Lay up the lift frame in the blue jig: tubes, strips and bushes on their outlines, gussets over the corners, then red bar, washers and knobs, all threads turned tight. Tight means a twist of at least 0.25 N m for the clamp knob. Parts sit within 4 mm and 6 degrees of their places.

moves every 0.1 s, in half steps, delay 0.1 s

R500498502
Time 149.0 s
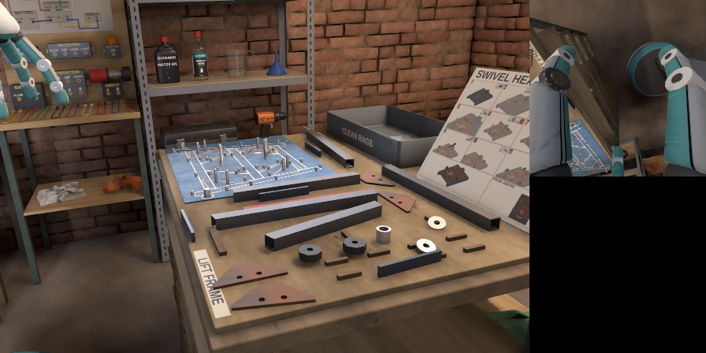C520 R403529413500600500446500584158t500410647i585472647m553573647r447573647l415472647e343398459

Ri502499499l498499499
Ri510497495l490497495
Ri519494489l481494489
Ri518494489l482494489
Ri516495489l484495489
Ri512496491l488496491
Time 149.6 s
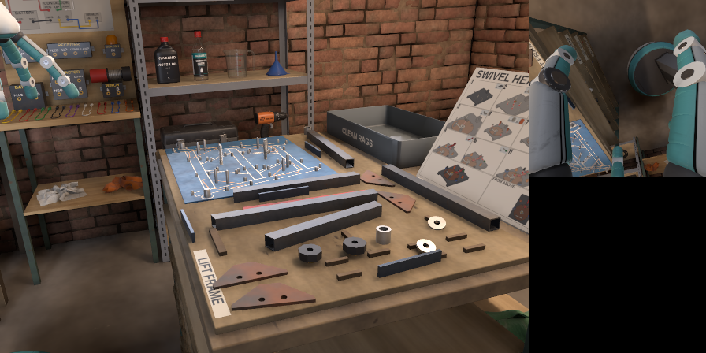C520 R403529413500600500446500584158t500410647i603466637m553573647r447573647l397466637e343398459

Ri507498494l493498494
Ri504499496l496499496
hold
B503498498
B510493494
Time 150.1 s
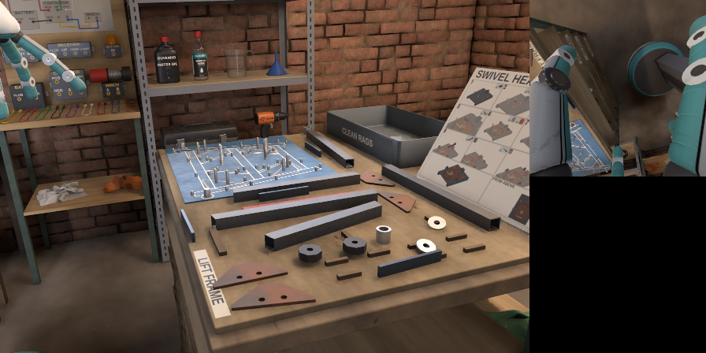C520 R403529413500600500446500584158t500410647i612464629m553573647r447573647l388464629e344398459

B519487488
R506502499 B528480483
B536474478
B542469474
B546466470
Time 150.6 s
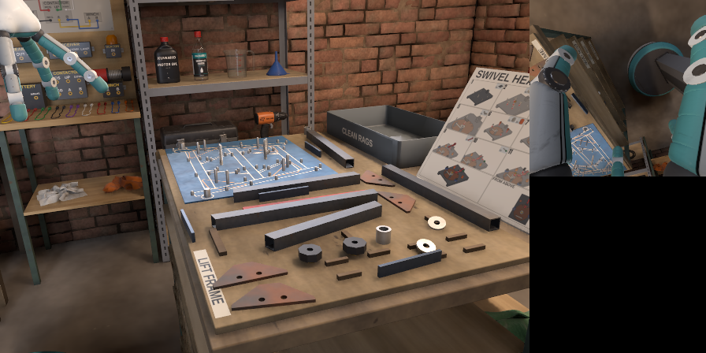C520 R418529404500600500453500588158t500410647i613464629m553573647r447573647l387464629e363398455

B549464469
B550464468
B548464469
B545466471
B541470474
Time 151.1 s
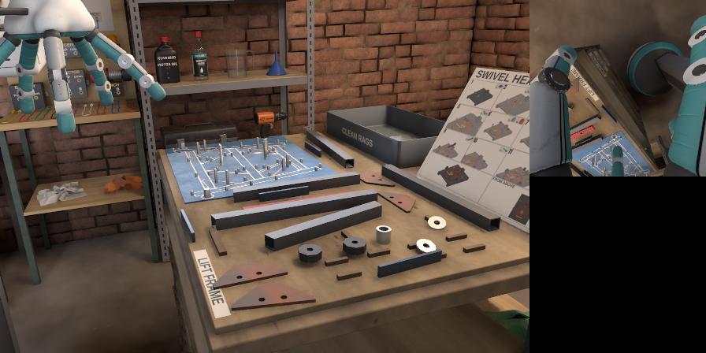C520 R441529389500600500462500593158t500410647i613464629m553573647r447573647l387464629e388398446

B535475478
B527481482
B519487488
B509494494
hold
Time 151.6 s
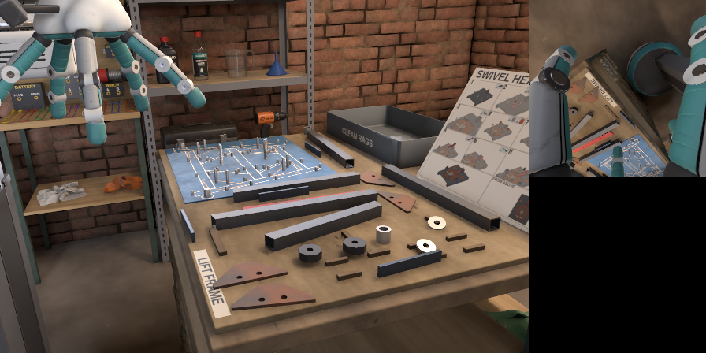C520 R454529378500600500469500595158t500410647i613464629m553573647r447573647l387464629e407398438

hold
R498498502
hold
hold
hold
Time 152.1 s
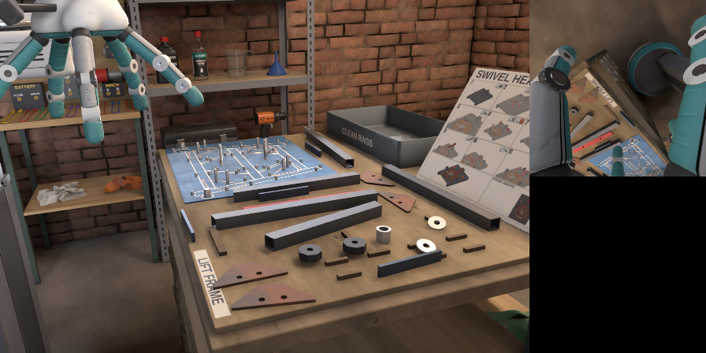C520 R453529378500600500469500595158t500410647i613464629m553573647r447573647l387464629e407398438

hold
hold
R498502502
R500510502e500512500
R500522502e500526502
R500534502e500536502
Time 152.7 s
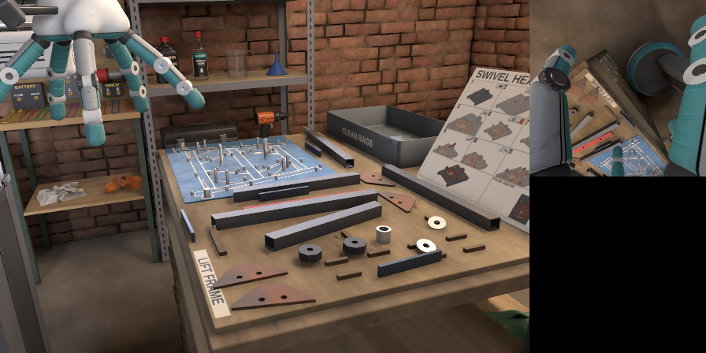C520 R454531378500600500469500595158t500410647i613464629m553573647r447573647l387464629e408401438

R500542500e500542498
R500550500e503546494
R498548502e503544496
R498542502e500540500
R500538502e500540500
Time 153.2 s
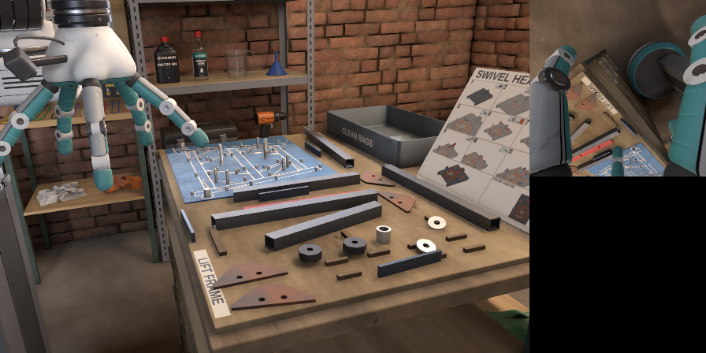C520 R454543378500600500469500595158t500410647i613464629m553573647r447573647l387464629e408410437

R500538502e500540500
R500540502e500540500
R500540502e500540500
R500536502e500540502
R498536500e498540502
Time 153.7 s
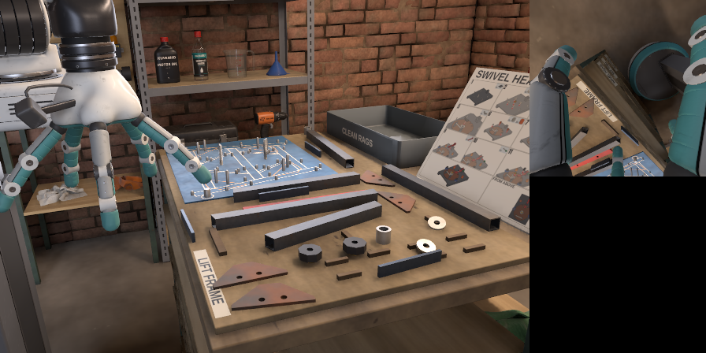C520 R454555378500600500469500595158t500410647i613464629m553573647r447573647l387464629e408424437

R498540500e500542500
R500542502e500542500
R500538502e500540502
R500536502e500540502
R500538500e500540500
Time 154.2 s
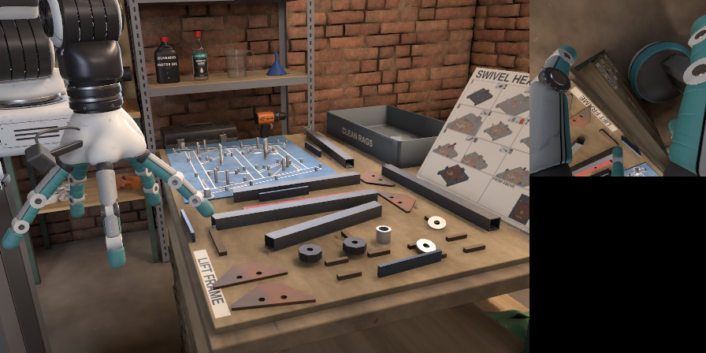C520 R454565378500600500469500595158t500410647i613464629m553573647r447573647l387464629e408433437

R500536500e498540502
R498526502e495536507
R498512502e495520505
hold
R500500500
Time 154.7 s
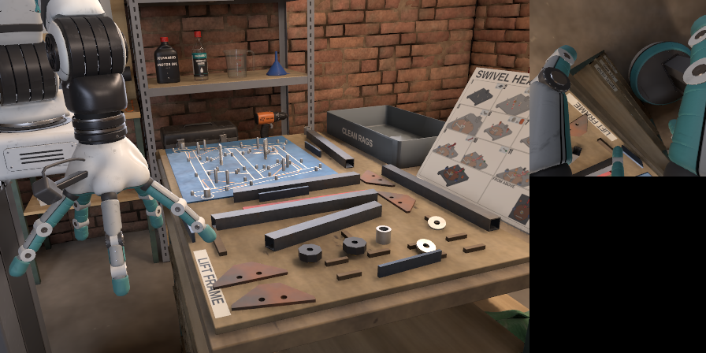C520 R453573378500600500469500595158t500410647i613464629m553573647r447573647l387464629e407442438

hold
hold
hold
R514490513500514500500t500503500m498498500r502498500
R532480524500532498500t500507500m496495500r504495500
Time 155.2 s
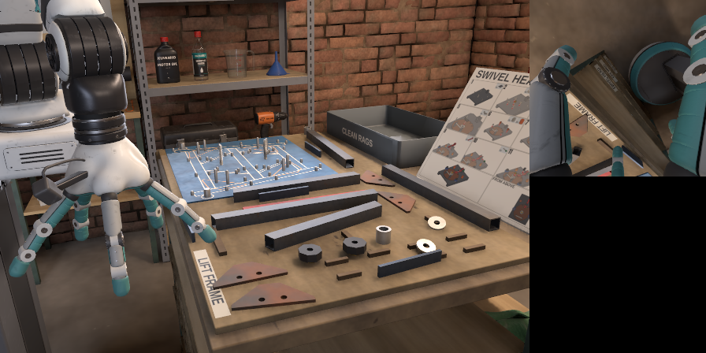C520 R454573378500600500470500596158t500410647i613464629m553573647r447573647l387464629e407442438

R548482536501548496500t500510500m495492500r505492500
R559490544501560496500t500510500m494491500r506491500
R566496549501566496500t500509500m494491500r506491500
R570498550503568496500t500507500m494492500r506492500
R570498550505570497500t500505500m494491500r506491500
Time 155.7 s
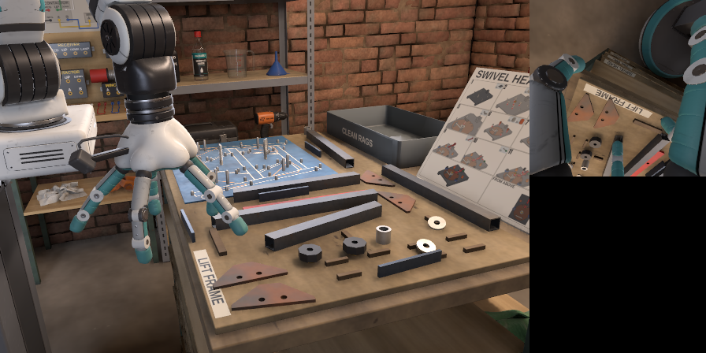C520 R469570390503600500523500597135t500424647i613464629m544561647r456561647l387464629e410442442

R570498550505572495500t500505500m493491500r507491500
R570500552503572494500t500506500m493491500r507491500
R571500552505572495500t500507500m493491500r507491500
R571498552505572495500t500508500m494491500r506491500
R570498550505572495500t500508500m493491500r507491500
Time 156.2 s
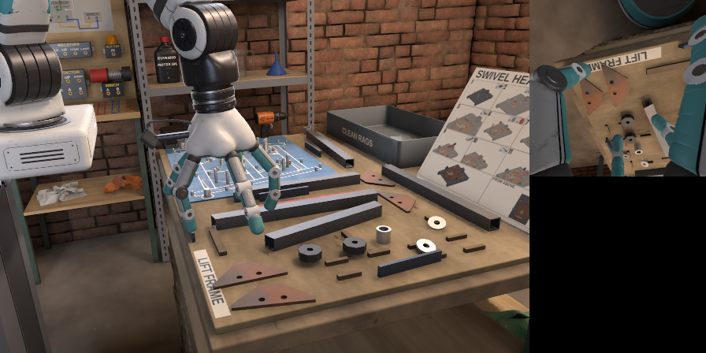C520 R492570405507600500583494555104t500435647i613464629m534546647r466546647l387464629e419444446

R570500552507572495500t500508500m493491500r507491500
R570498550509572496500t500508500m493490500r507490500
R570498550509572496500t500509500m493490500r507490500
R570498550509572494500t500510500m493490500r507490500
R570500552509572494500t500510500m493490500r507490500
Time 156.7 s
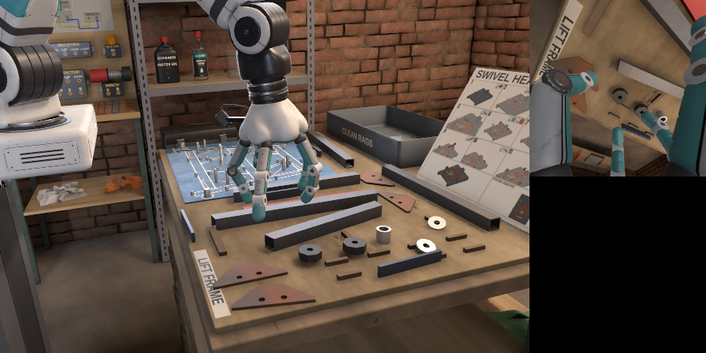C520 R510570418510599501599490496076t500447647i613464629m525534647r475534647l387464629e427447449

R570498552509570496500t500511500m496495500r504495500
R568498550509570496500t500511499m496495499r504495499
R568498550511572496500t500511499
R570498550511572496500t500511500
R570498550511572494500t500506498i500500501m496494498r504494498l500500501
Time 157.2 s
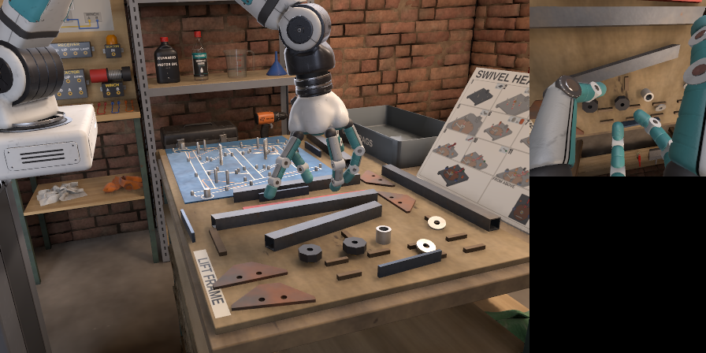C520 R532570434514599501569490428049t500465646i613464629m518525646r482525646l387464629e439454454

R570498552513570494500t500499500m500499500r500499500
R570498552513570494500t500501500
R570500550513572496500t500502500m499499500r501499500
R570498550515572497500t500514494i497501502m493491495r507491495l503501502
R568498550515570495500t500500501i500500499m500501501r500501501l500500499
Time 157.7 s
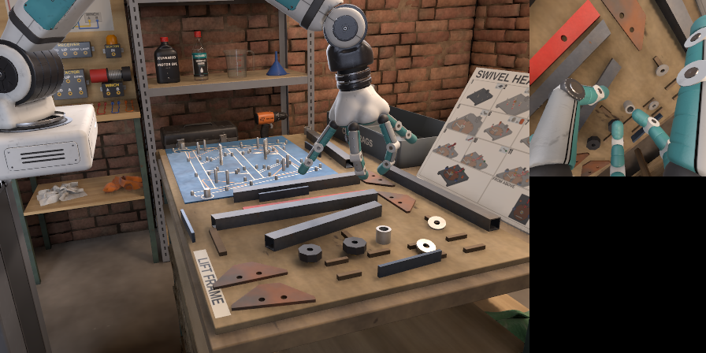C520 R550570447518598501514499401043t500468646i613464629m517523646r483523646l387464629e448461458

R568498550515570495500t500500501i501500499m500500501r500500501l499500499
R570498550515570495500t500495504i502499498m504506503r496506503
R570498550515570495500t500499501
R568500550517570495500
R568502550517568495500m501501500r499501500
